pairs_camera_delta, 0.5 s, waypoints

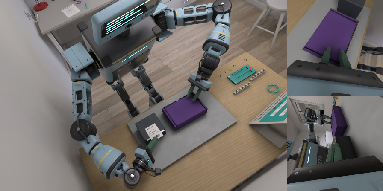R 55 215 905, 50 -64 59, 33 77 55, 0. L 259 10 1021, -33 84 43, -66 -53 54, 28. Base. Camera 975, -17 -54 -82

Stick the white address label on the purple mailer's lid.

R: position x=-10 y=-29 z=-35 rotation rx=-0.2 ry=-0.1 rz=+0.3 | L: position x=+0 y=+2 z=+2 rotation rx=+0.7 ry=-0.4 rz=-0.7 grip=+1 | base forward=+0 left=+0 turn_left=+0.0
